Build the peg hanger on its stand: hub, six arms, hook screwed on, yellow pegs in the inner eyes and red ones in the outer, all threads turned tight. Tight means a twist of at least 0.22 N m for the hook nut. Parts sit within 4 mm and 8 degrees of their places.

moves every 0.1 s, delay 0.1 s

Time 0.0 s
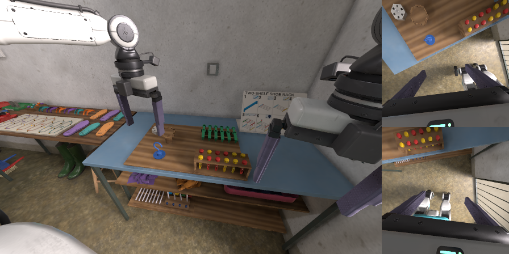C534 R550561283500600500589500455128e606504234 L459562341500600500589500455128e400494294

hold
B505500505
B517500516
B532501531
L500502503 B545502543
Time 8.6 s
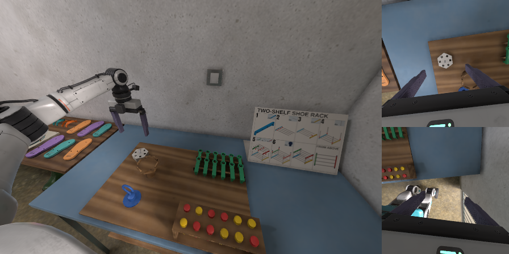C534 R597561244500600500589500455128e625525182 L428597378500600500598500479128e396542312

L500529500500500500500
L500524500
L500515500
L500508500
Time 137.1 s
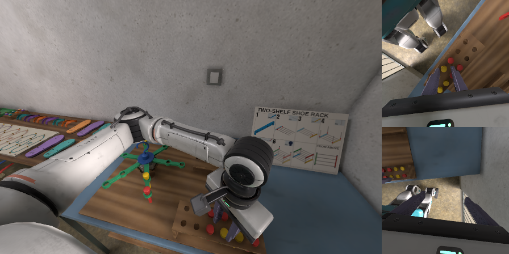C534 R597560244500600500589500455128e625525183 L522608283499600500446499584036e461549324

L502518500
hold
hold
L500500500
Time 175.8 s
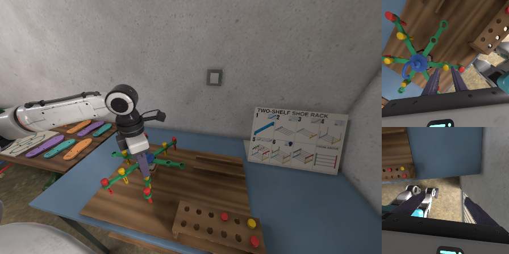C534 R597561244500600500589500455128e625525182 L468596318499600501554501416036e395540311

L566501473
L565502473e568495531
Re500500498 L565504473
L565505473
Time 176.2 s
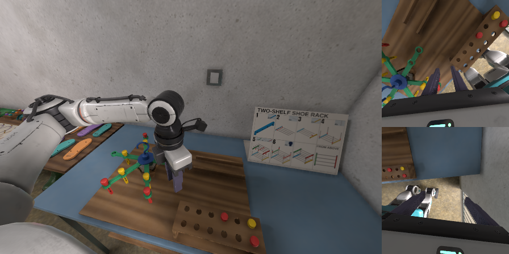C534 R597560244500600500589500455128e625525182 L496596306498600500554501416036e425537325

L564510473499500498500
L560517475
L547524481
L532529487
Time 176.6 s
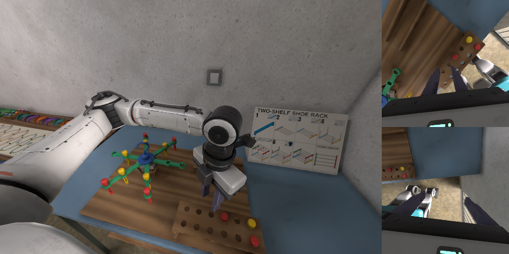C534 R597561244500600500589500455128e625525182 L519602296499600500554500416036e453540326

L517529494
L505526499
L500516501
L500505501
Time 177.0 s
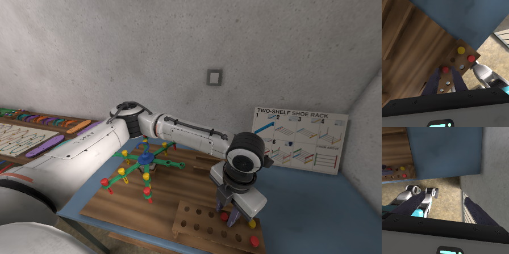C534 R597561244500600500589500455128e625525182 L525613293499600500554500416036e457546325

hold
hold
L500500500500500500464
hold
hold
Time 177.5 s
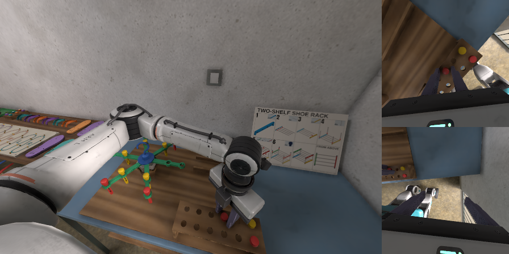C534 R597561244500600500589500455128e625525182 L525614293500600500554500416021e457546325

hold
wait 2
L500497500
L500486500
L500471500
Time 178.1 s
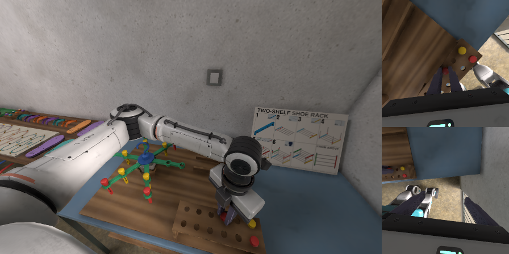C534 R597561244500600500589500455128e625525182 L525613293500600500554500416020e457545325

L500455500
L499445501
L495450502
L488461505
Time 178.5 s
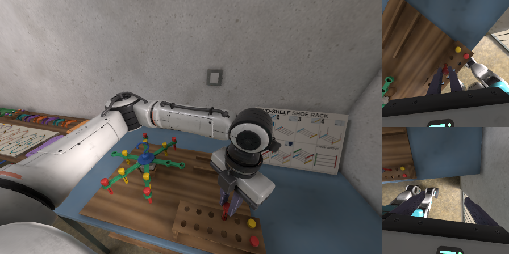C534 R597561244500600500589500455128e625525182 L525592294500600500554500416020e457534325

L471470513e470484502
L454477520e448480501
L443484524e436485497
L439490525
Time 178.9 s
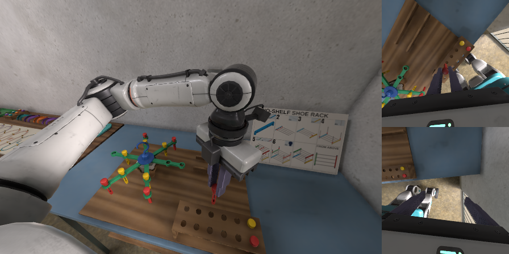C534 R597561244500600500589500455128e625525182 L510580300501600500554499416020e436527325

L438495526
L437498527
L437500526
L437501526
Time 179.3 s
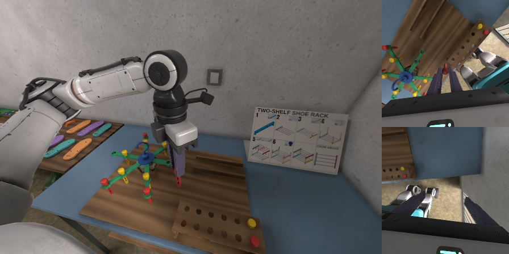C534 R597561244500600500589500455128e625525182 L483577312501600499554499416020e407532318

L437501527e447508465
L437501528
L438501529
L439501532
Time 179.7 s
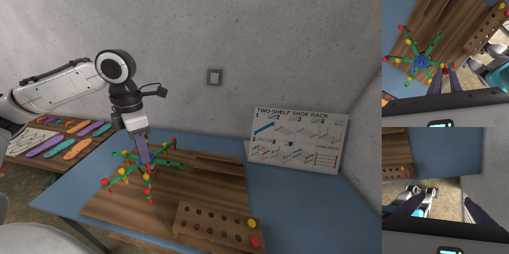C534 R597561244500600500589500455128e625525182 L455577323501600499554498416020e385536302

L441501535501500502500
L443500538
L445501541
L447502543
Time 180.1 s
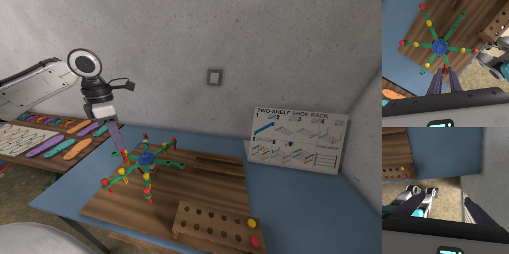C534 R597561244500600500589500455128e625525182 L430577339501600499554499416020e378539293

L452506540
L460510535
L475515523
L489517511
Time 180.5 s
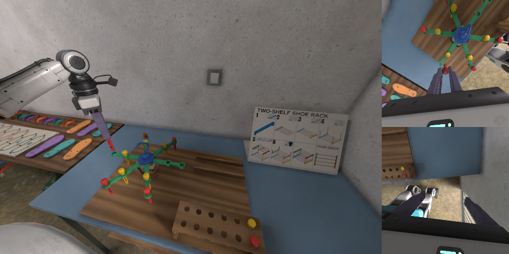C534 R597561244500600500589500455128e625525182 L412580354501600499554499416020e378539293

L496513504
L499508501
hold
hold
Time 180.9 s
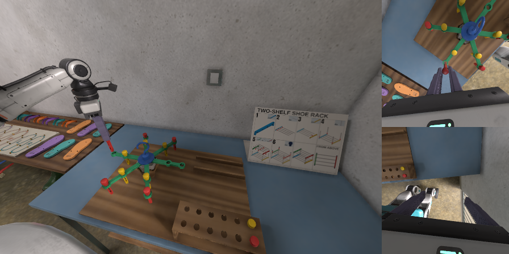C534 R597561244500600500589500455128e625525182 L410585356500600500554500416020e378540292

hold
L500504500
L501509500
L501518500
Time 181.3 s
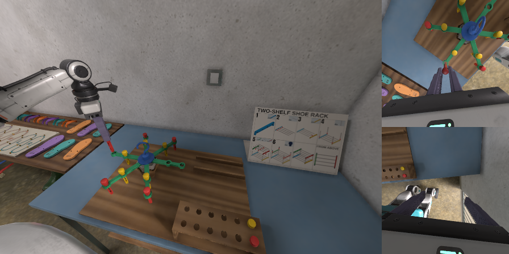C534 R597561244500600500589500455128e625525182 L410586356500600500554500416020e378540292

L500526501
L499530501
L500529500
L500522499
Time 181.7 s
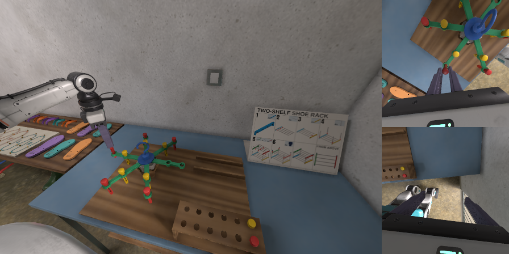C534 R597561244500600500589500455128e625525182 L410599356499600500554500416020e376541290

L500514500
L500507500
hold
hold
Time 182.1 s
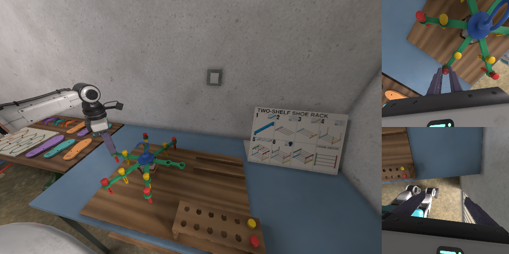C534 R597561244500600500589500455128e625525182 L410603356500600500554500416020e376541289

hold
L500499500500500500516
hold
hold
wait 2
